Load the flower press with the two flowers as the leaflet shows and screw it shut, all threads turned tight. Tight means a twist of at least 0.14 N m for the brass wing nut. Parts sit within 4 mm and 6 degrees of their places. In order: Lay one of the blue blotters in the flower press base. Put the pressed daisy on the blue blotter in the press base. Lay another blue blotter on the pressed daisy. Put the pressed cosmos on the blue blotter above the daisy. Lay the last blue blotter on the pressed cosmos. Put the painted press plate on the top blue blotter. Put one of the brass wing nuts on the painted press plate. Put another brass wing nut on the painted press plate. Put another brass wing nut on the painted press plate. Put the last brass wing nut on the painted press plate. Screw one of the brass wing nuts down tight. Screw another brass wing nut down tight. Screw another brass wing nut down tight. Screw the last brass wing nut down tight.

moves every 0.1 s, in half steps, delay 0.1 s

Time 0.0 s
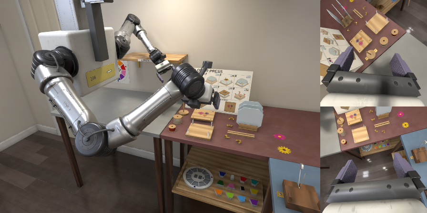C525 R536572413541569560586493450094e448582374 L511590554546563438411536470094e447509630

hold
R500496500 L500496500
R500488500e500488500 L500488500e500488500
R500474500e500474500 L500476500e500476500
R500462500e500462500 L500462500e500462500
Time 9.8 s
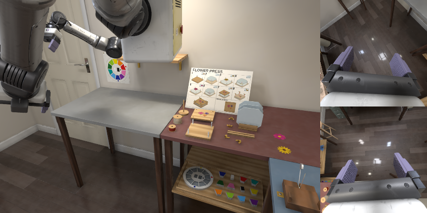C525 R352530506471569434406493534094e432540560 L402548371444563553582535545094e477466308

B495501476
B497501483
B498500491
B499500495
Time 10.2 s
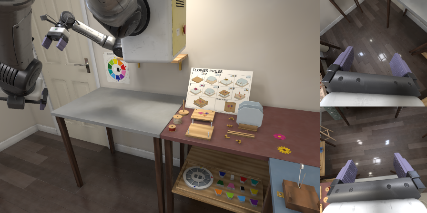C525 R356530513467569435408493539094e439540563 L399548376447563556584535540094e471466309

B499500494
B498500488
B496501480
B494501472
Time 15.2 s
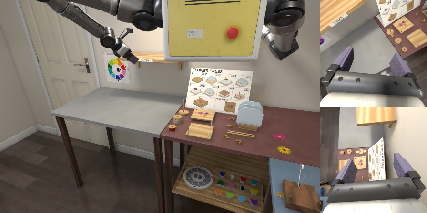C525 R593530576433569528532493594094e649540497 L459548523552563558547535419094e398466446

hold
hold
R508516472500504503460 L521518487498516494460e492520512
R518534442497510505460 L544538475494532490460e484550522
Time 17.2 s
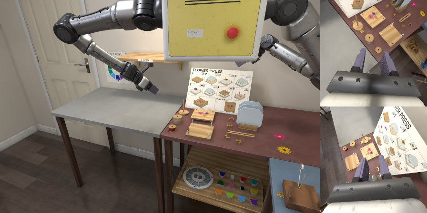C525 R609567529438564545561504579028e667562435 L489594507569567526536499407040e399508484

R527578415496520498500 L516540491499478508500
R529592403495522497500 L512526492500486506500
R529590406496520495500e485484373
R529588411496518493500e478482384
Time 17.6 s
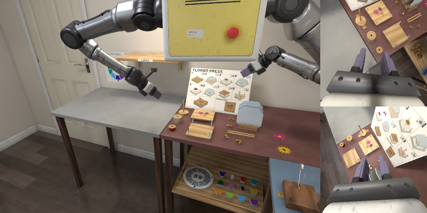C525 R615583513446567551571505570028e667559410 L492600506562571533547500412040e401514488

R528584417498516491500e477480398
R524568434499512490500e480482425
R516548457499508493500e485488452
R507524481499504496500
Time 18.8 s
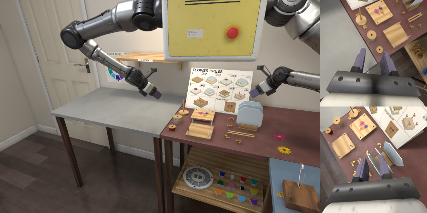C525 R621601497451571552572499569028e668553398 L491600506562571533547500412040e401514488

R498538523503444497500
R498536515503454497500
R498524507502468499500
R498512501502484499500
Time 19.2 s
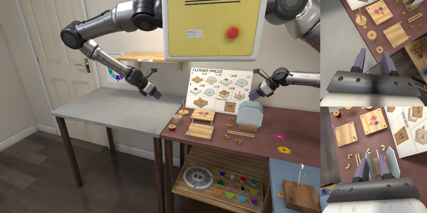C525 R620607501438571534545497589028e672554410 L491600506562571533547500412040e401514488

R501504502500494500500
hold
R500500500500500500500
R498504494
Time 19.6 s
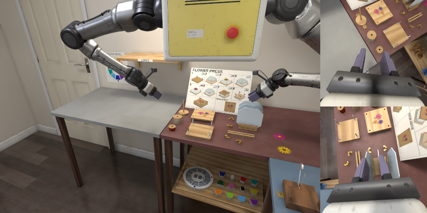C525 R620608501436571531541497591028e672554411 L491600506562571533547500412040e401514488

R487520476502502499500
R480536465503504497500
R481544466
R487544479503502500500
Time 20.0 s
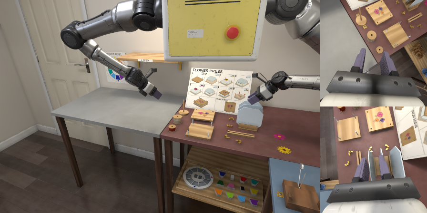C525 R618613496438571533542495591028e670555407 L491600506562571533547500412040e401514488

R496542493e476522491
R497536497
hold
R501506502
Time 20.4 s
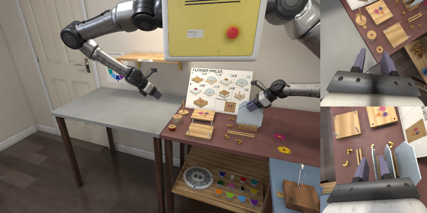C525 R617621495437570534542494590028e666559406 L491600506562571533547500412040e401514488

R501500502499500498472
R500500500
R500500500
hold
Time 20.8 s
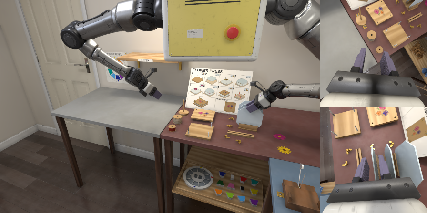C525 R617621495438571534542494590018e666559406 L491600506562571533547500412040e401514488

hold
hold
hold
hold
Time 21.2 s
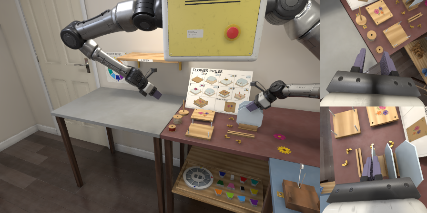C525 R617622495438571534542494590002e666559406 L491600506562571533547500412040e401514488

R499468498
R493436498498500501500
R466420501486504512500
R430426508473510524500
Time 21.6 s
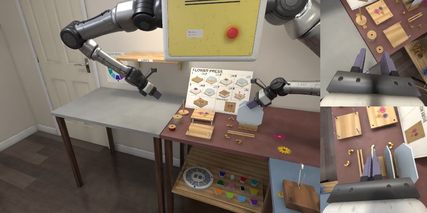C525 R616613494438571533543496590002e670555406 L492600506562571533547500412040e401514488

R391452515461510531500
R371482520457508532500
R360506522452504534500
R361520520451500532500
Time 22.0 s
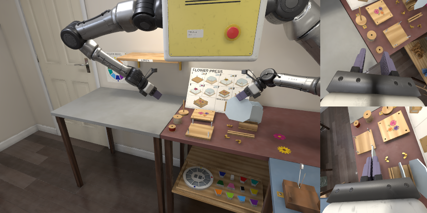C525 R593605497425564518546530584002e660567417 L492600506562571533547500412040e401514488

R365532519451494529500e407574576
R370540518451490526500e401564578
R376550516452486521500e402552583
R390554514455482515500e406536584
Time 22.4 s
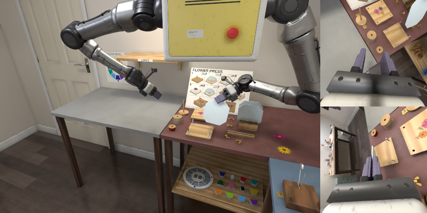C525 R566612500414550494533565568002e639581433 L491600506562571533547500412040e401514488

R423554509464484510500
R454548505473488505500
R483532499486492502500
hold
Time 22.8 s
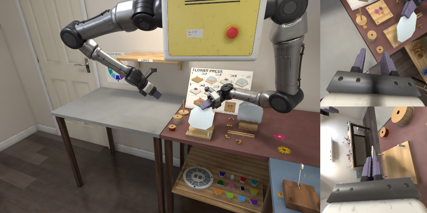C525 R551623501413541473522582553002e627584444 L491600506562571533547500412040e401514488

hold
hold
R501500502
R500504503
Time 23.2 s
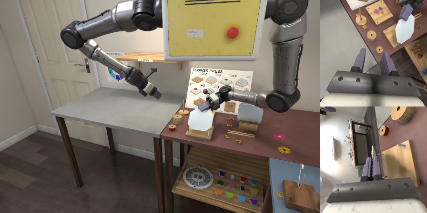C525 R551623501413540472521582553002e627584444 L492600506562571533547500412040e401514488

R501520504491502502500
R501540507482502507500
R504552510477500510500
R502554511478500508500
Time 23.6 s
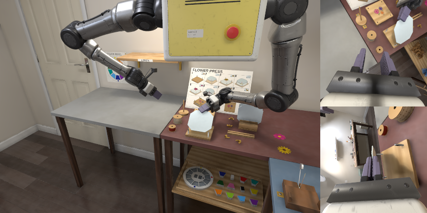C525 R551629502411535470519587546002e623584447 L492600506562571533547500412040e401514488

R504544507486500505500
R501532502494500502532
R500516500
R500506500
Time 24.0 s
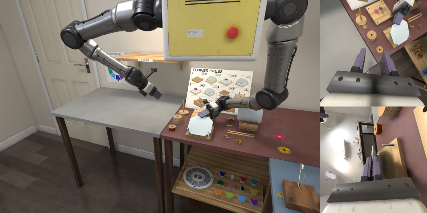C525 R552637503410529467516591538002e619584452 L491600506562571533547500412040e401514488

hold
hold
hold
hold
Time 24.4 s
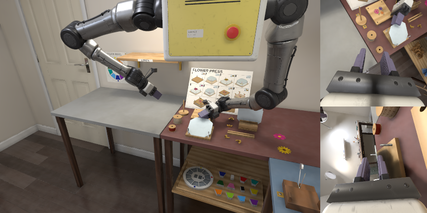C525 R552637503410529467516591538031e619584452 L491600506562571533547500412040e401514488

hold
R500502500502500499500
R501508502510500496500
R501516504521500490500
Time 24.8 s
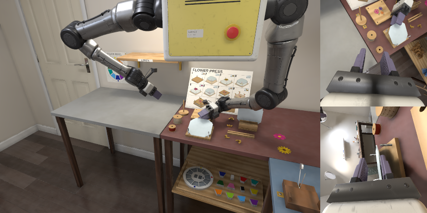C525 R552638503411531468517590540034e619584452 L491600506562571533547500412040e401514488

R502520506528500486500
R502520506531500486500
R505520509529500488500
R506516513525500489500
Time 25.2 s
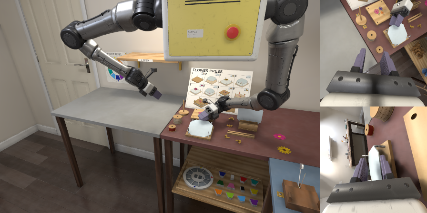C525 R552642505414545475524578558034e621584450 L491600506562571533547500412040e401514488

R510510523516502494500
R512502529507502496500
R510498521502500499500
hold
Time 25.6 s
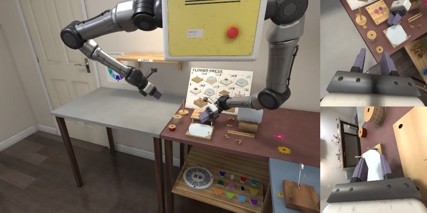C525 R554643510415549479527573563034e622584452 L491600506562571533547500412040e401514488

R499502498
hold
hold
R502468506
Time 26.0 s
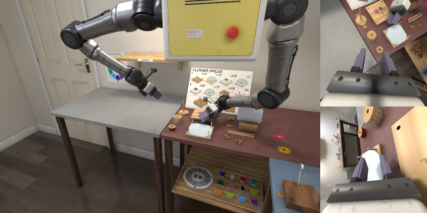C525 R554643509415549479527573563034e622584452 L491600506562571533547500412040e401514488

R507436508503504503536e524500479
R512404505509512513500e536502450
R516388494515522527500e538504422
R530380479520532533500e541500392
